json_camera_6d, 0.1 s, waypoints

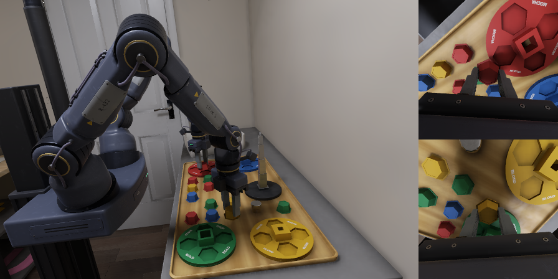R 66 205 727, 10 95 29, 58 18 -80, 35. L -29 107 1088, 11 95 28, 60 -29 75, 35. Base. Camera 1289, -10 -95 -29
{"right": {"position": [0.066, 0.205, 0.727], "rotation": [0.812, -0.246, 0.529, 0.575, 0.183, -0.797], "gripper": 0.035}, "left": {"position": [-0.029, 0.107, 1.088], "rotation": [-0.792, -0.091, 0.604, 0.601, -0.286, 0.746], "gripper": 0.035}, "base": [0.000, 0.000, 0.000]}

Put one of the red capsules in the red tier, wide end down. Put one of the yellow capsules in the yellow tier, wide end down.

{"right": {"position": [0.123, 0.218, 0.681], "rotation": [0.829, -0.245, 0.504, 0.550, 0.184, -0.815], "gripper": 0.030}, "left": {"position": [-0.065, 0.097, 1.154], "rotation": [-0.864, -0.054, 0.500, 0.491, -0.303, 0.817], "gripper": 0.029}, "base": [0.000, 0.000, 0.000]}
